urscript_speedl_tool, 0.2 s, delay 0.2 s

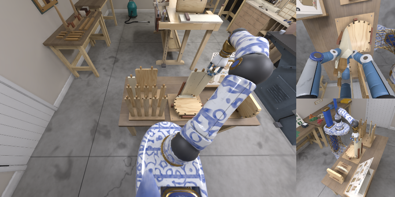R 449 507 530, 0 100 2, -61 1 -79, 6, tips 0 -20 147, 6 3 146, -5 4 147. Base. Head 0 58. Camera 861, 0 85 53, 100 0 0

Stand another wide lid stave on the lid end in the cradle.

speedl(in_tool([0.000, -0.001, 0.015, 0.00, 0.00, 0.00]), a=5)
rq_move(240)
set_thumb([0.000, 0.000, 0.000])
set_index([0.000, 0.000, 0.000])
set_middle([0.000, 0.000, 0.000])
set_base([0.000, 0.000, 0.00])
set_head([0.00, 0.00])
